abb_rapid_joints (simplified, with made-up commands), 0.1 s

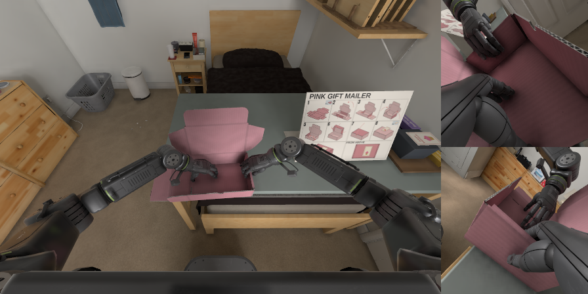R joints 38 45 -58 92 95 -60 -66, 448 -131 838, 0 11 -99, -4 99 11, 7, tips 14 46 102, 18 65 106, 3 66 105, -10 65 102, -24 86 87. L joints 34 37 -59 96 71 -53 -39, 447 67 814, 1 -4 -100, -19 98 -4, 81, tips 13 7 103, 18 -88 105, 3 -89 106, -11 -91 102, -23 -88 86. Torso joints 773. Base. Head 0 52. Camera 126 -2 1436, 62 0 -79, 0 -100 0
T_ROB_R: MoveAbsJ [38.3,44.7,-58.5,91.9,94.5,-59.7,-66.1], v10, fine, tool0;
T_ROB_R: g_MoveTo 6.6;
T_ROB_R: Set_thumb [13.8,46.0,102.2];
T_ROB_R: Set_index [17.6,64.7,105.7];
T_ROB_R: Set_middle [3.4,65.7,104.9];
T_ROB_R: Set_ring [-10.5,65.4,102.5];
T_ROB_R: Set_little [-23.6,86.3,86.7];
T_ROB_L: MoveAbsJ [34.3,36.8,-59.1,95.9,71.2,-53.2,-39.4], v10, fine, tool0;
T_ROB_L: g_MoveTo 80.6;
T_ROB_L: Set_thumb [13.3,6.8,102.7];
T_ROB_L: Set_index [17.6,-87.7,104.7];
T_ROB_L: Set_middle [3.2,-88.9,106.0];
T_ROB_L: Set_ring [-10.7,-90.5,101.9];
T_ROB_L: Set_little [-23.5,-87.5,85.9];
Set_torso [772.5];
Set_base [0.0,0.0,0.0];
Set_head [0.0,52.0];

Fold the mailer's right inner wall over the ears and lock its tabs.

T_ROB_R: MoveAbsJ [36.8,43.8,-57.8,90.2,96.3,-58.8,-69.1], v80, fine, tool0;
T_ROB_R: g_MoveTo 0.1;
T_ROB_R: Set_thumb [14.8,56.0,97.2];
T_ROB_R: Set_index [17.6,66.7,105.7];
T_ROB_R: Set_middle [3.4,66.7,105.0];
T_ROB_R: Set_ring [-11.3,64.9,102.3];
T_ROB_R: Set_little [-23.5,85.0,87.9];
T_ROB_L: MoveAbsJ [34.6,36.0,-59.9,94.6,70.2,-54.1,-38.8], v60, fine, tool0;
T_ROB_L: g_MoveTo 80.1;
T_ROB_L: Set_thumb [14.0,6.8,102.8];
T_ROB_L: Set_index [17.8,-89.3,103.8];
T_ROB_L: Set_middle [2.3,-90.1,107.1];
T_ROB_L: Set_ring [-10.8,-90.4,101.9];
T_ROB_L: Set_little [-23.4,-87.6,86.1];
Set_base [0.0,-0.1,0.0];
